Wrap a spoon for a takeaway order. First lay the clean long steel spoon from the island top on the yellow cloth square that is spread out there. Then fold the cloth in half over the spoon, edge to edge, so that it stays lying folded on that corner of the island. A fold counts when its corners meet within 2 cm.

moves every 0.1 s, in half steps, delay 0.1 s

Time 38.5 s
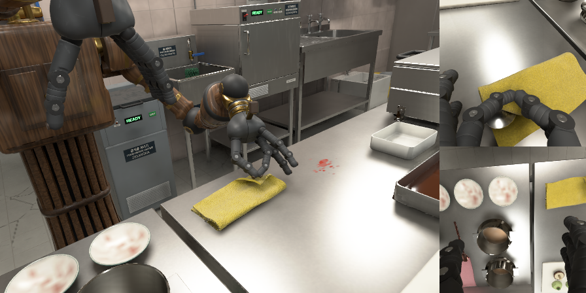C525 R461527349500600500580500559126t500425645i523574647m500574647r477574647e390490393 L514586399516562423402499479000t500510644i523423646m500498646r477423645e470593509

L497496503t500520501i500486492m500476501r500482490
L497496503500498500500i500480487m500474501r500479486
L499496506t500520500i500484489m500476501r500487491
L499496504500498500500r500492493
L497496503
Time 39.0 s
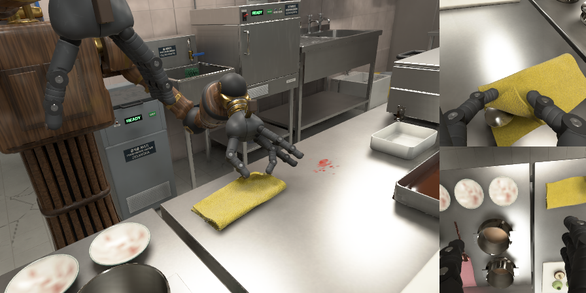C525 R461527349500600500581500559126t500425645i523574647m500574647r477574647e390490393 L514585399517562424403499477041t500530645i523400632m500471647r477400631e470593509

L498496502500498500500t500503500
L497490503500494500500i500499499r500496496
L492482507500492500500r500496496
L489474512500490500500
L486468515502486500500
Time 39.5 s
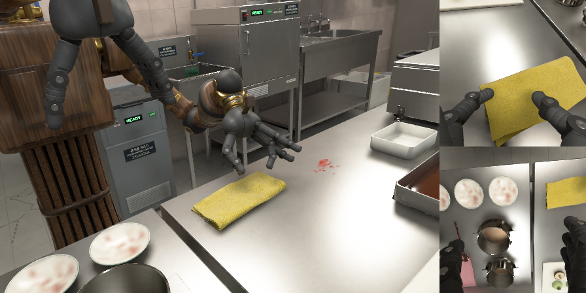C525 R461527349500600500580500559126t500425645i523574647m500574647r477574647e390490393 L513582400521562425404499472050t500535645i523398630m500467647r477401632e470593509

L480460524502482500500
L477454532502480500500
L473454539502480500500
L471456541502482500500
L473464539502486500500
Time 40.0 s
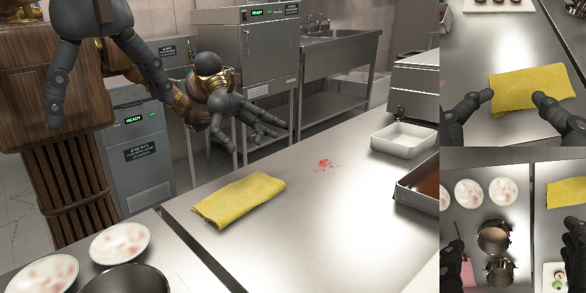C525 R461527349500600500580500559126t500425645i523574647m500574647r477574647e391490393 L506570410535563431411499454050t500535645i523399630m500467647r477401632e473591512

L478470534502490500500
R498496502 L481476531502492500500
L487482524502494500500
R504502499 L496492511
L500498502
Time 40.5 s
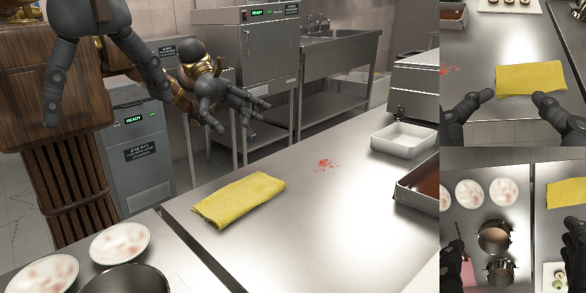C525 R461527349500600500580500559126t500425645i523574647m500574647r477574647e390490393 L502564417539564434414500448050t500535645i523399630m500467647r477401632e476588516

L500500500500500500500
hold
hold
L498498500
hold
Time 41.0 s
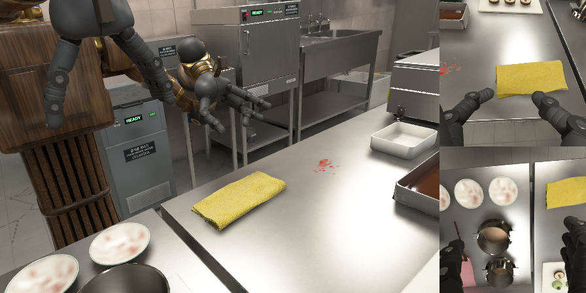C525 R461527349500600500580500559126t500425645i523574647m500574647r477574647e391492392 L502564417540564434414500448050t500535645i523399630m500467647r477401632e476587516

hold
hold
hold
L500500500
hold
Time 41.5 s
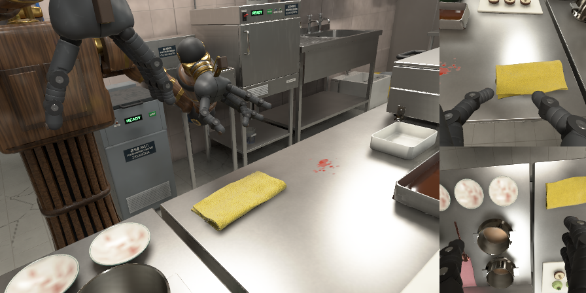C525 R461527349500600500580500559126t500425645i523574647m500574647r477574647e391491393 L502564417539564434414500448050t500535645i523399630m500467647r477401632e476587516

hold
hold
hold
hold
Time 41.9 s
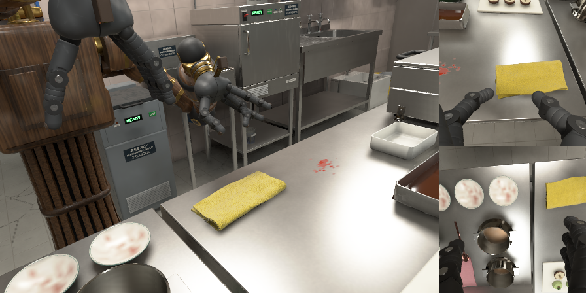C525 R461527349500600500580500559126t500425645i523574647m500574647r477574647e390490393 L502564417539564434414500448050t500535645i523399630m500467647r477401632e476587516

hold
hold
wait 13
R500498502
R498500498
done
